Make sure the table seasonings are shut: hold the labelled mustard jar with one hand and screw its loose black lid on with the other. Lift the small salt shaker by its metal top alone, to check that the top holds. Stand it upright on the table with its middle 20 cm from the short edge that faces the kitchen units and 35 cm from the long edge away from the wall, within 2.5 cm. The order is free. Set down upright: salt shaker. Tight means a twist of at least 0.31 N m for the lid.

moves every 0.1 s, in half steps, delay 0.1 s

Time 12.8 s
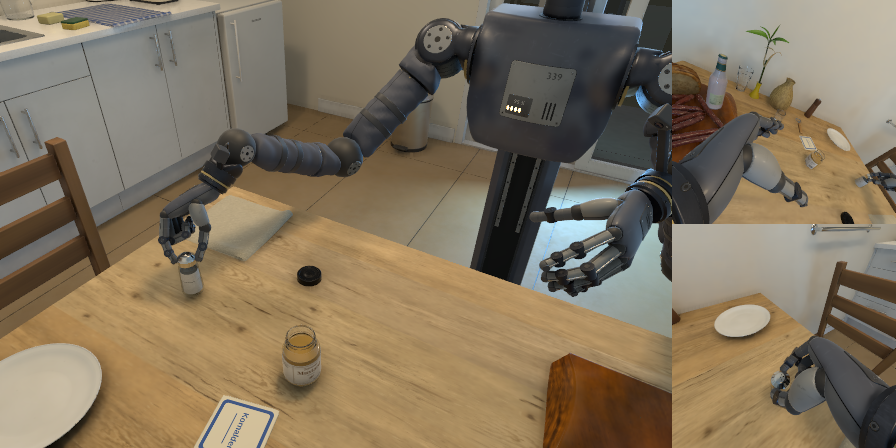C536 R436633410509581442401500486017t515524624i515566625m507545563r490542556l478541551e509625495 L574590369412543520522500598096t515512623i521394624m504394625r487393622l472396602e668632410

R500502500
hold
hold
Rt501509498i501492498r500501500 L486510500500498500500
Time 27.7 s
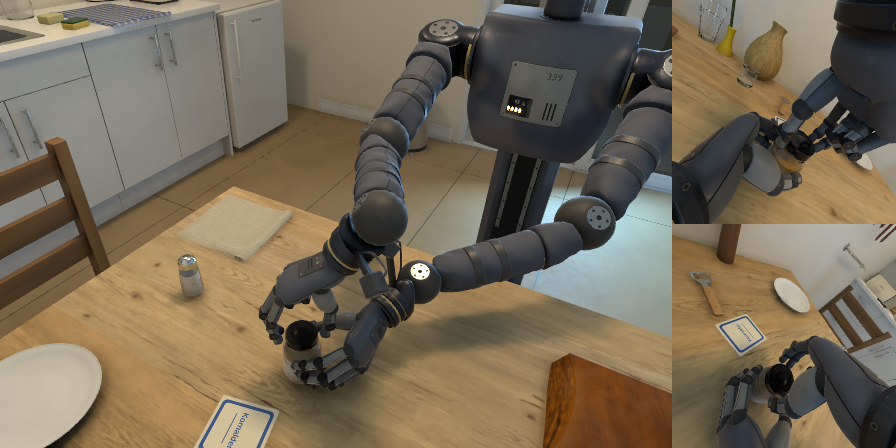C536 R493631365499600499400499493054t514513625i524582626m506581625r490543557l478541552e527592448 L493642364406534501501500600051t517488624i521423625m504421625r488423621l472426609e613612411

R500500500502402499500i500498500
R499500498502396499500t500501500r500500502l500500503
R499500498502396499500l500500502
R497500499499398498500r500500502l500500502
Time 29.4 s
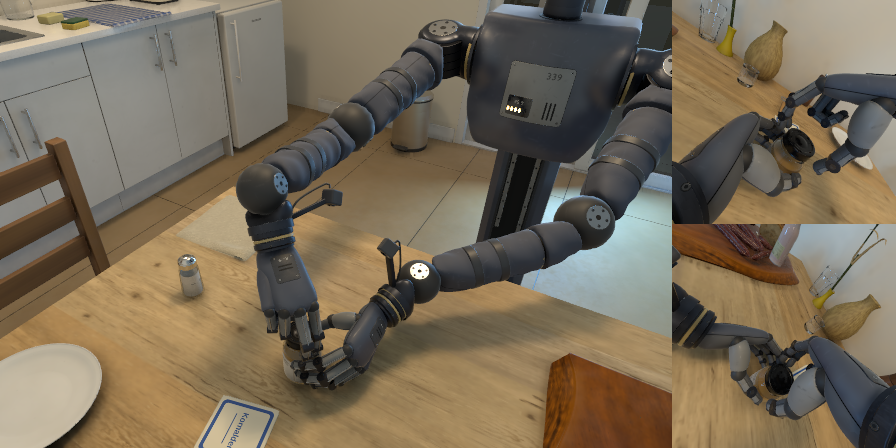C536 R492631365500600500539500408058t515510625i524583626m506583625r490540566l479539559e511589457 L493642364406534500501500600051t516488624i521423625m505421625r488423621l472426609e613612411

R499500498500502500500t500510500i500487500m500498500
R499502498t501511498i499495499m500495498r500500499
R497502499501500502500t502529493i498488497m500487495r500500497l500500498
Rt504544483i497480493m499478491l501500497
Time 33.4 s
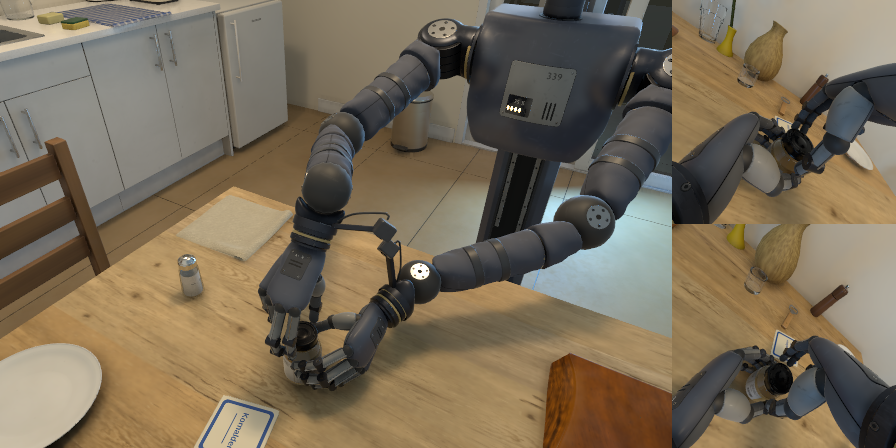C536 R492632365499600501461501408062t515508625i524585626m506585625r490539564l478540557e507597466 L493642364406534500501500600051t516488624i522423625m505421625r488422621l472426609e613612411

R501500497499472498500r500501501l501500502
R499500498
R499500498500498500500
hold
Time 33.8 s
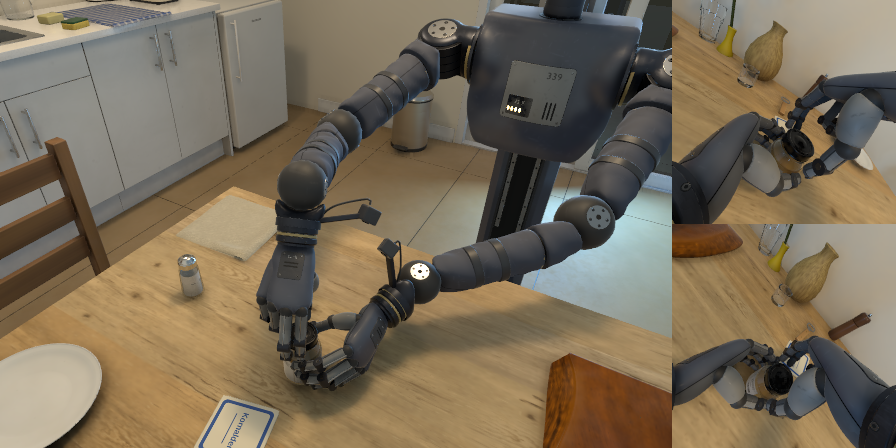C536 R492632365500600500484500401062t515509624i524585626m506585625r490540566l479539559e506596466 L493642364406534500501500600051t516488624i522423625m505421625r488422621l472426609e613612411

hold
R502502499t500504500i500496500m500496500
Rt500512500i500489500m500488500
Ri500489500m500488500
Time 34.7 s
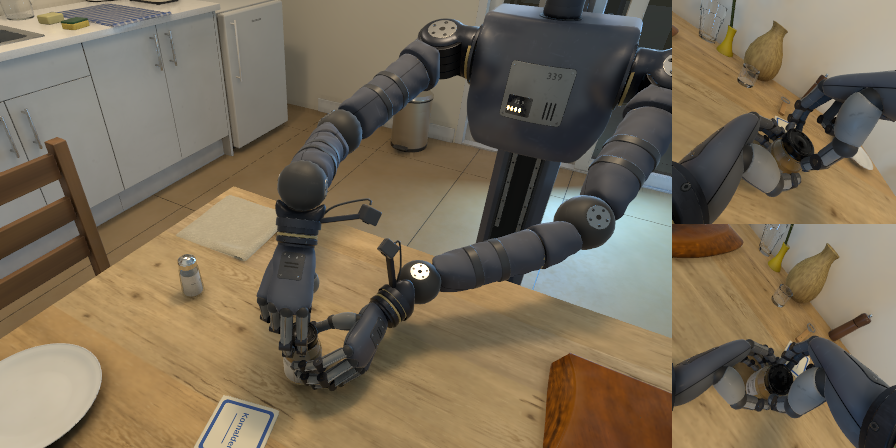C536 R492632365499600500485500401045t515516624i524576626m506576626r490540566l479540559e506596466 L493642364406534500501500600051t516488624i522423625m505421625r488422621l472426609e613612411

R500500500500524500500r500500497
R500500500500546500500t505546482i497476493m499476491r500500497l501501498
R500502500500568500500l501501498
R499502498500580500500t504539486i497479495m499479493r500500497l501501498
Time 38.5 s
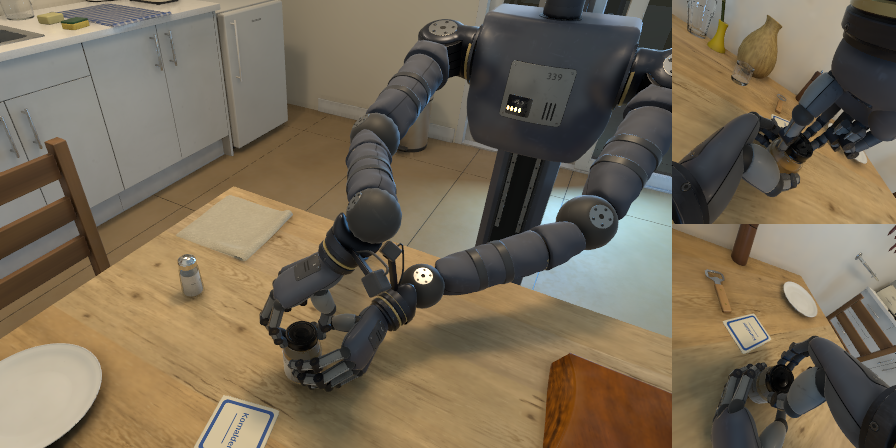C536 R492632365500600500401500483041t517517624i524574625m505574625r490543556l478542551e523591450 L492642364406534506506500600051t514488624i521423626m504420625r489421622l472426609e613611410

Rt502498500i499503500m500503500 Lt500502500i500497500m500497500r500497500l500497500
Rt502498499i499504500m500504500 L502504499t499503500i500496500m500496500r500496500l500495500e500494496
Rt501494499i500507500m500507500r500499502l500499502 Lt500506500i500493500m500493500r500493500l500489500e499492494
R500490500t499487499i500515500m501514500r500498504 Lt500512500i499486500m500486500r500486500l500485499
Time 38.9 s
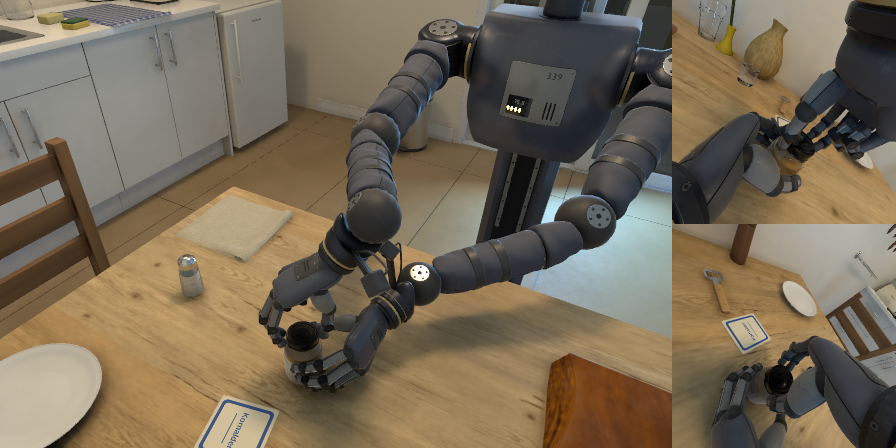C536 R492632365500600501401500484049t517513625i524576625m505577625r490543556l478542551e523591449 L493643364406534501501500600057t514491624i522420626m504418625r488419622l472423609e613611410

R501472502i500512500m501512500r500497505l500498505 Lt501514500i499483500m500483500r499483500l500483496e500494496
R504450507t498494500i500507500m501507500r500499506l500499503 L507496500t501510500m500489500r499488500
R508430516t499500501 L522488501m500496500l500493497
R512426523t499502501r500500504l501500502 L539480499t500501500
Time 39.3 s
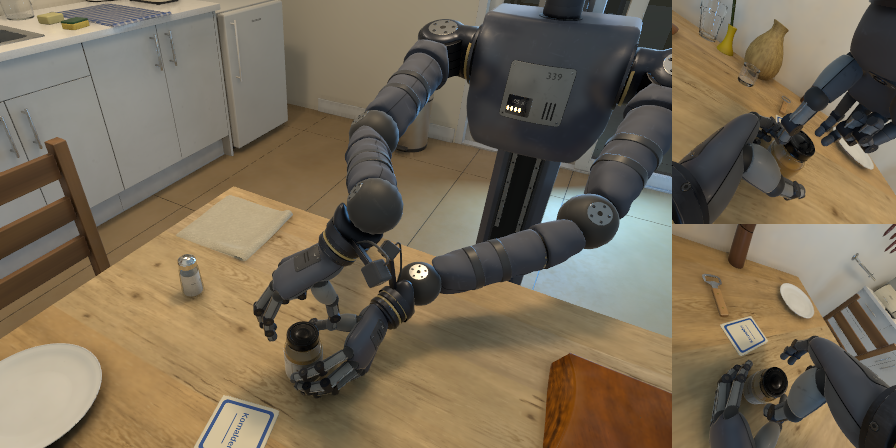C536 R492627365500600500401500484073t516501624i524590625m506590625r490540561l478540555e522589450 L493642364406534501501500600089t515505624i521402626m504401626r488402622l472407608e613610409

R513434525t500502500 L555472501t500499500e571522463
R512448523r500500502 L566468499e580524467
R508462516t500501500l500500502 L570466499e580516467
R504478510r500500501 L564466500e572504467
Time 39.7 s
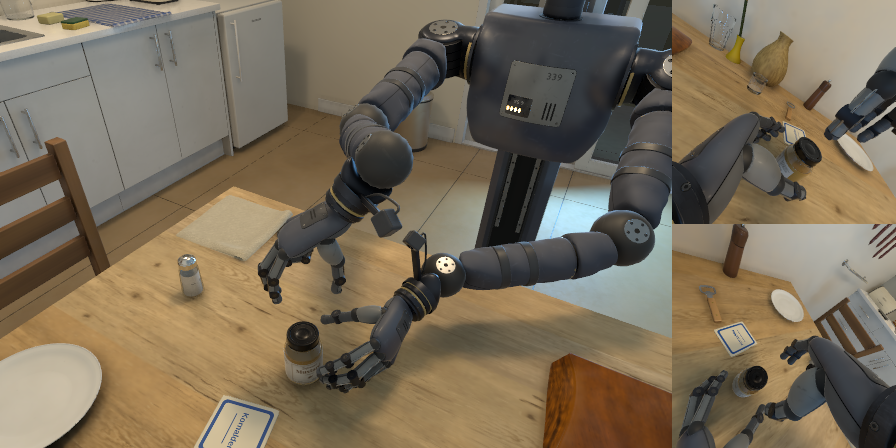C536 R495613370500600500401500484071t515504624i524590625m506590625r490540565l479540557e518587452 L504637364406535500500500600089t515505624i521401626m504401626r488401622l472402606e627614402

R500492504l500500502 L555472501e561498474
L542476500
R500500500 L529484498
L519490500
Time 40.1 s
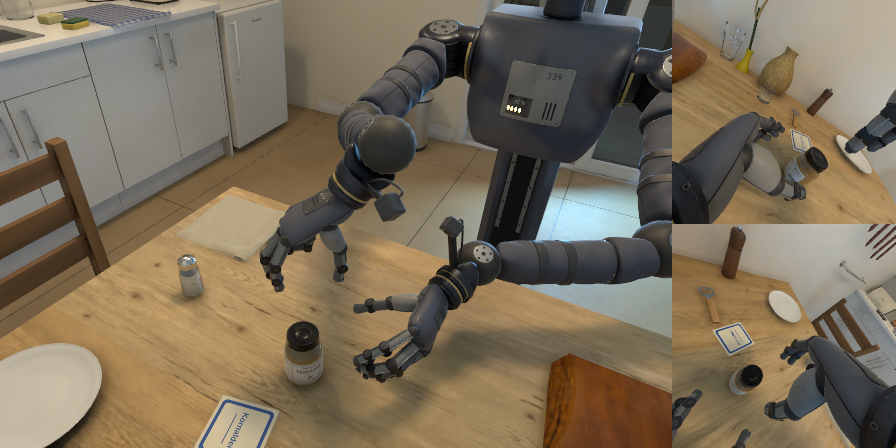C536 R495610371500600500401500484071t515504624i524590625m506590625r490540566l479539559e517586452 L517631364406534500500500600089t515505624i521401626m504401626r488401622l472402606e641614396

hold
hold
hold
hold
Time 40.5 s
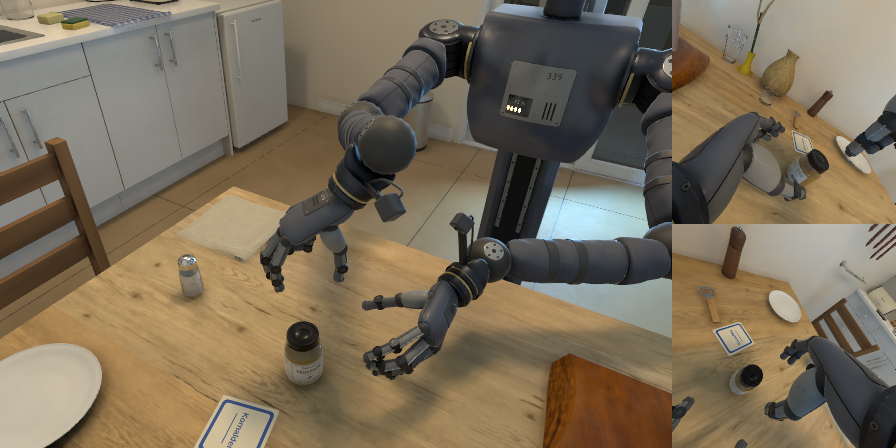C536 R495610371500600500401500484071t515504625i524590625m506590625r490540566l479539559e517586452 L519630364406534501501500600089t515505624i521401626m504401626r488401622l472402606e643614395

hold
hold
hold
hold
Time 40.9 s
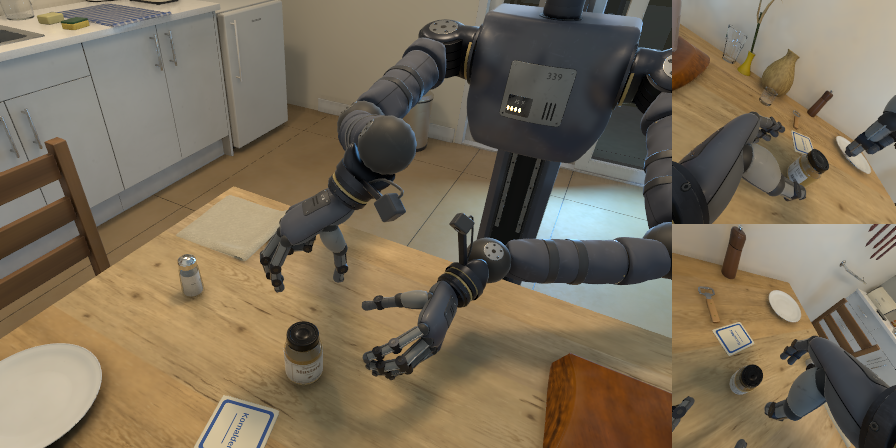C536 R495610371500600500401500484071t515504625i524590625m506590625r490540566l479539559e517586452 L519630364406534501501500600089t515505624i521401626m504401626r488401622l472402606e643614395

hold
hold
hold
hold
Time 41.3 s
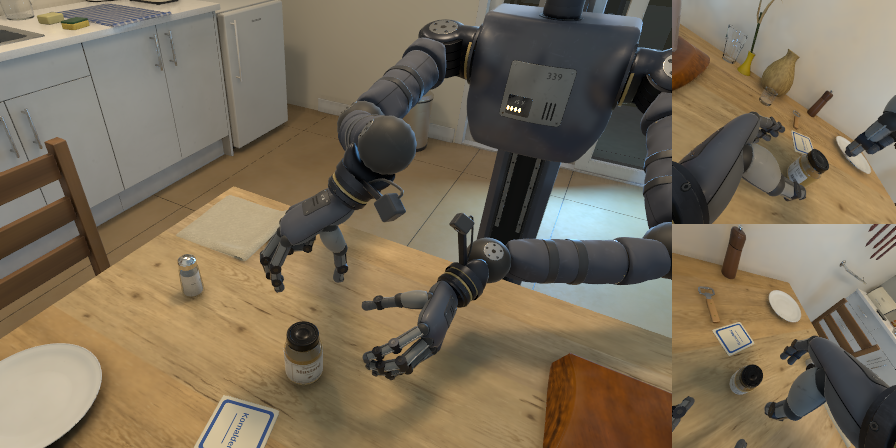C536 R495610371500600500401500484071t515504625i524590625m506590625r490540566l479539559e517586452 L519630364406534501501500600089t515505624i521401626m504401626r488401622l472402606e643614395

done
